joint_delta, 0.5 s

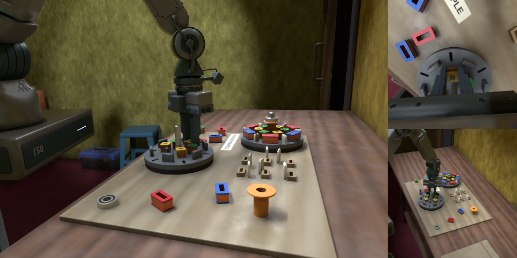R joints 7 34 12 117 -13 30 -33, 503 23 851, -1 0 -100, 73 -68 -1, 20. Torso joints 517. Camera 579 -613 1042, -10 96 -25, 99 9 -5

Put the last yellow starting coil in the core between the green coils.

R501500501500500500499515
